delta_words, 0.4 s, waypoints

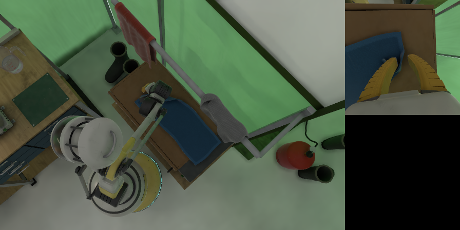R -121 1361 400, -33 92 20, -62 -37 69, 31. Camera 2287, 1 98 20, 100 -1 0

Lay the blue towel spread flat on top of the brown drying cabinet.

R left 9 up 28 near 8 tipaway 1 tipleft 1 close 1
